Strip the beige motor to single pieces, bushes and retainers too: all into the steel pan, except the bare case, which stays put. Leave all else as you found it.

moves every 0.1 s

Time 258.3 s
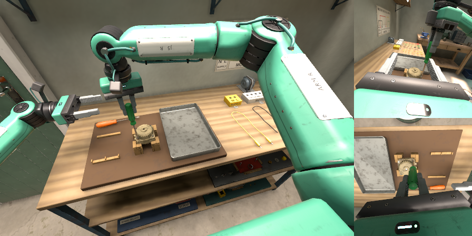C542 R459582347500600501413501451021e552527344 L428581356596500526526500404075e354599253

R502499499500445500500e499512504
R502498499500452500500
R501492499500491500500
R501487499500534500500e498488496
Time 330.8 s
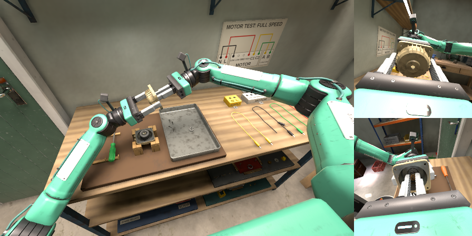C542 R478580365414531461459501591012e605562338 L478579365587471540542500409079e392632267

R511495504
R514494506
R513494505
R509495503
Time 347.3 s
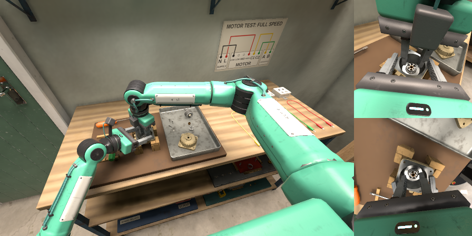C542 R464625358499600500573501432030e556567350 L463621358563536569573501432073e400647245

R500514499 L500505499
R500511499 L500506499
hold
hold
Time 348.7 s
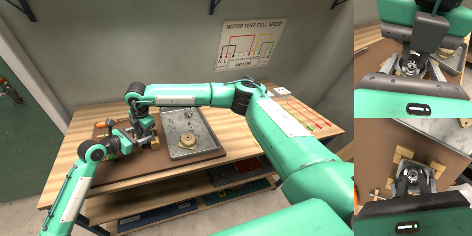C542 R464626358499600501574501433024e556568350 L463622358563535569573501432073e400648244

R501490500
R501485500
R500479500 L500509499
R500480500 L500506499
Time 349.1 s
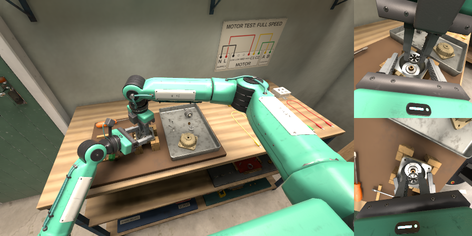C542 R464619358499600500574501432024e556565350 L463621358563535569573501432073e400648244

R500484500 L500503499
R500491499
hold
hold
hold
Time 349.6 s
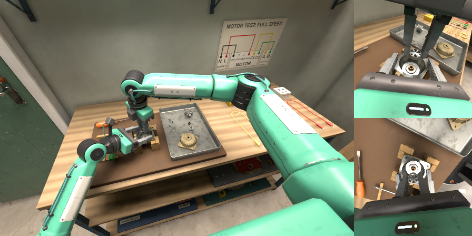C542 R464616358499600500574501432024e556563350 L463621358563536569573501432073e400647245

hold
hold
R500500499
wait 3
R508498508
R517498517
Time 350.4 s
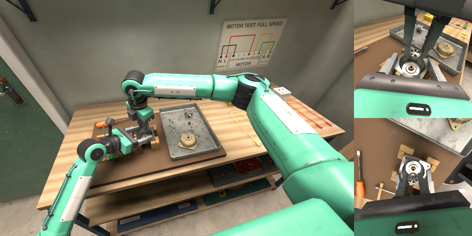C542 R465616359500600500574501433024e557563350 L463621358563536569573501432073e401647245

R530501523
R539505523
R544509521
R546513518
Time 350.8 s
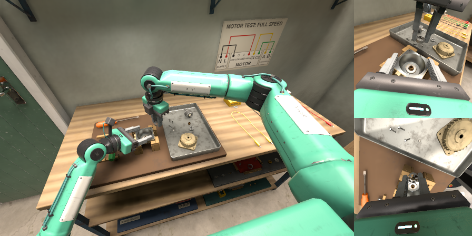C542 R480618368499600500574501432024e571564349 L463621358563537569573501432073e400647245

R546514517
R546514517
R544515515
R539519513e528504491
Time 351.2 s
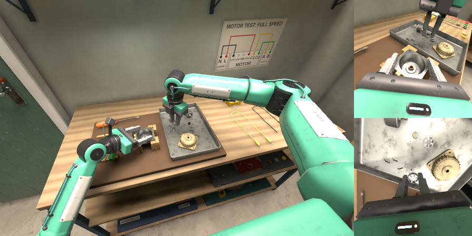C542 R500624375499600500574500432024e587567345 L463621358563537569573501432073e400647245

R525525509 L500503499
R511529505
R503525501
R500515500500500500512
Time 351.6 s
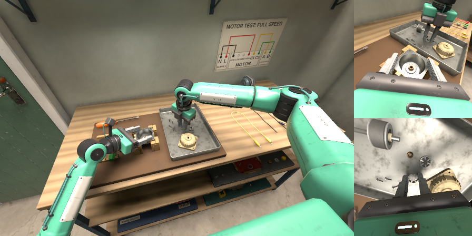C542 R507636378500600500574500432024e592571343 L463622358563537569573501432073e400647244

R499507499
hold
hold
R500497499
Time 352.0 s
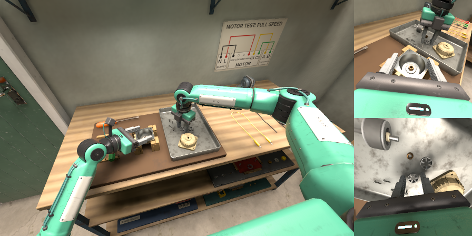C542 R507638378500600500574500432036e592572343 L463622358563537569573501432073e400647245

R500488499
R498477498
R490470495
R480468491
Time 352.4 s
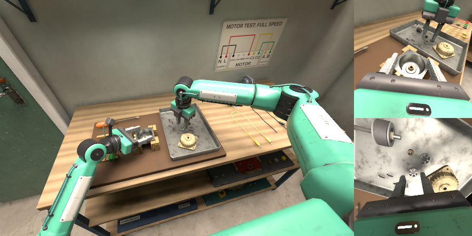C542 R505630377499600500574500432036e591568344 L463622358563537569573501432073e400647245

R467473487
R457480484
R453484482
R453485481
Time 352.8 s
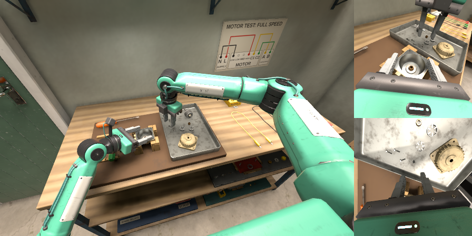C542 R488620371500600500574500432036e578565348 L463622358563537569573501432073e400647245

R454485481
R456487481500500500484
R463495478
R471502477
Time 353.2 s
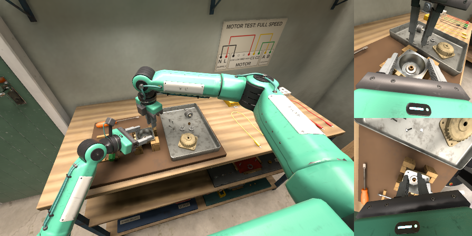C542 R470616363500600500574500432020e561563350 L463622358563536569573501432073e401647245

R480505481
R488504486e488500500
R495502492
hold
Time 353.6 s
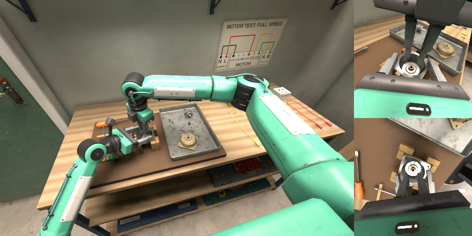C542 R464617357500600500574500432020e556563350 L463622358563536569573501432073e401647245

hold
R500506500
R500512500500501500500
R500516500
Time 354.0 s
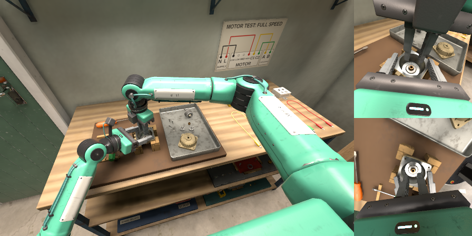C542 R464620357500600500573500432020e556565350 L463622358563537569573501432073e401647245

R501516500
R501517500
R501516500 L500504499
R500514499 L500505499
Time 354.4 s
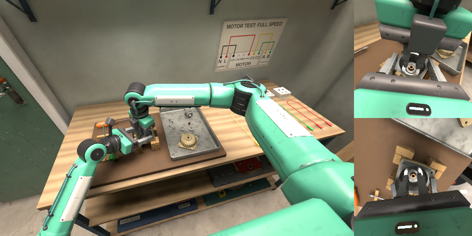C542 R464628357500600500573500432020e556569349 L463622358563536569573501432073e400647245

R500510499 L500506499
R500505499
hold
R500501500500500500480
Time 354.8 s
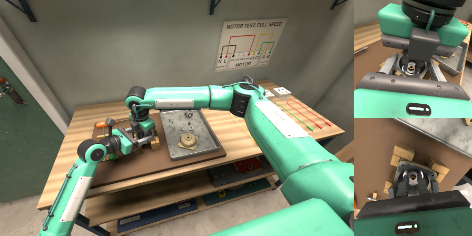C542 R464630358500600500573500432020e555570349 L463622358563536569573501432073e401647244

hold
hold
R500500500
hold
R500497500 L501508499
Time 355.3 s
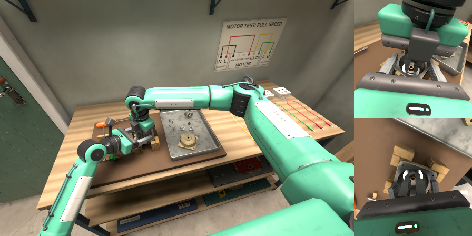C542 R464630358500600500573500432012e555570350 L463622358563536569573501432073e401647245

R500494500 L501509499
R500491500
R500487500
R500483500 L500510499
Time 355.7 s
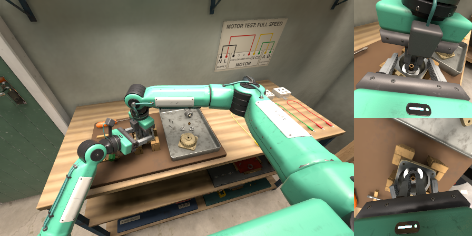C542 R464627358500600500573500432012e555569349 L463622358563535569573501432073e401648244

R501485499
R501485499
R500480500 L500509499
R500480500 L501506499
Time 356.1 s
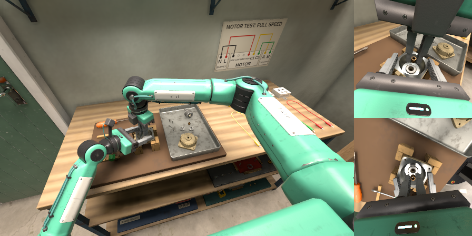C542 R464620358500600500573500432012e556565350 L463622358563535569573501432073e401648244

R500484500 L501503499
R500491499
R501497499
hold
hold
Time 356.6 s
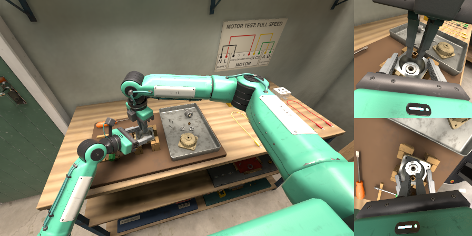C542 R464617357500600500573500432012e556563350 L463622358563536569573501432073e401647244

R509498508
R518498518
R529500527
R537505530
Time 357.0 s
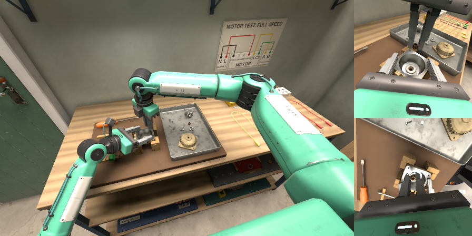C542 R471616364500600500573500432012e562563350 L463622358563536569573501432073e401647245

R541509530
R542511529 L500502499
R542512528 L500498498e503500503
R542512528 L498493497498500500507e506501504
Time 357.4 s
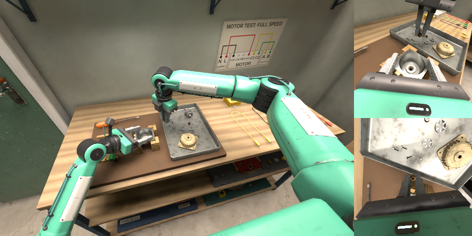C542 R488621377500600500573500432012e576565348 L463621357563537568573501432073e401647244

R541513527 L496486494
R537515524 L492483490
R524524516 L487481485
R511530507501500500500 L483481482
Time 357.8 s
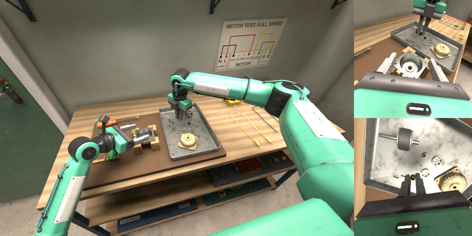C542 R503629387500600499573500432012e585568345 L459615354563538568573500432080e399647244

R503525501 L482481480
R500515500500500500512 L482481480
R499507499 L482480480
R500501498 L482481480
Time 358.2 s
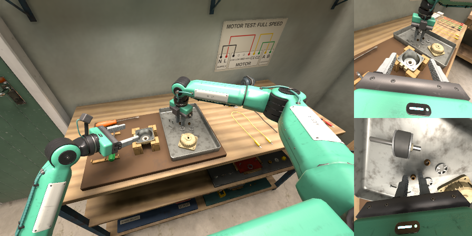C542 R504637387500600499573500432024e586572345 L451607345563538568574500432080e392645241

R500490498 L483482480
R501479499501500500540 L485483481
R503466497501500500540e504481501 L488487486
R507457495500500500534 L493491491
